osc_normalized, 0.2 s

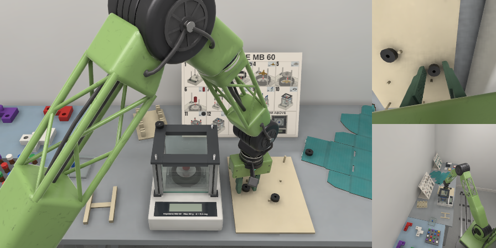R 780 -230 10, 0 0 -100, -70 71 0, 38. Base. Camera 141 -451 814, 64 44 -64, 56 -83 -1

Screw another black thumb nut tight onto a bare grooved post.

[0.000, 0.000, 0.000, 0.000, 0.000, 0.000, 0.68, 0.000, 0.000, 0.000]
